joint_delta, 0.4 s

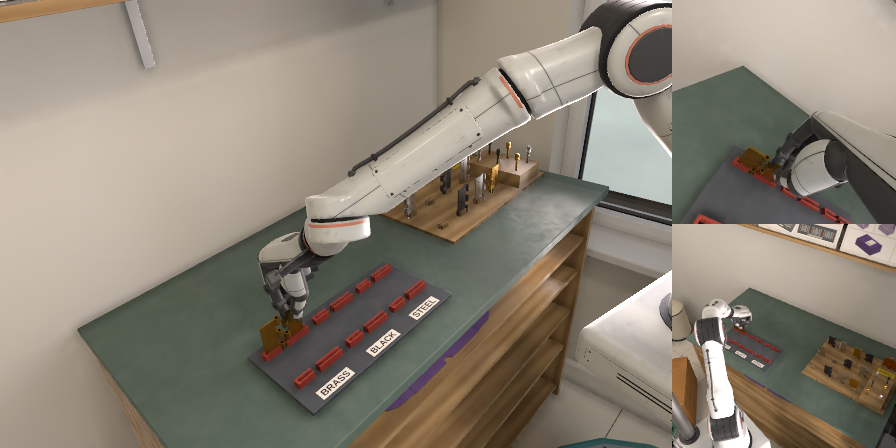R joints -59 34 90 -63 46 72, 515 552 84, 7 0 -100, 98 18 7, 0, tips 21 57 176, 34 75 178, 9 76 177, -15 61 79, -31 60 72. Torso joints 526. Base. Camera -154 782 671, 76 -39 -51, -51 -85 -11

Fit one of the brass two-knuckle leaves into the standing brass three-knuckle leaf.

R494510484503508495500t502520493i497489495m499492496r500500500l501499500 B500500500
